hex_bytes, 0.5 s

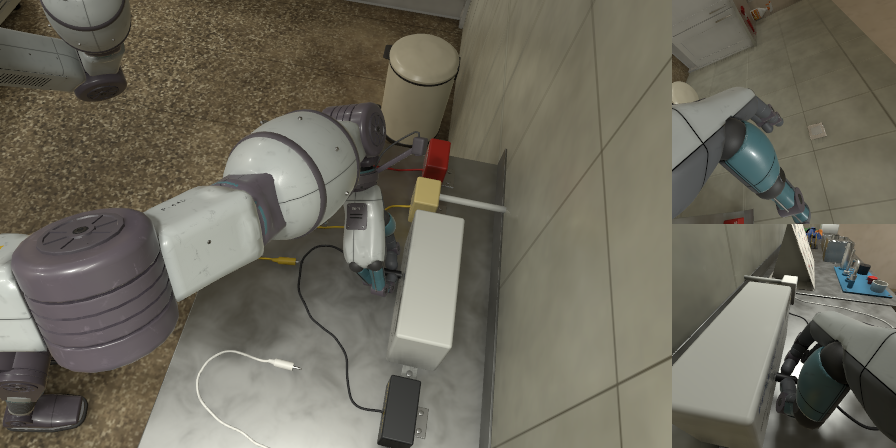R 126 789 381, 43 89 -15, -31 -1 -95, 0, tips 21 44 133, 28 69 136, 9 55 79. L -139 436 798, 93 -17 -32, -35 -19 -92, 119, tips 21 13 152, 30 -130 154, 6 -130 154. Camera 823, 4 85 52, 100 -4 0

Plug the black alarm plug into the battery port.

8037FE801800800800E4080A75A8127E58BF8028007F38558007FE803800800800000800800800800800800800800800
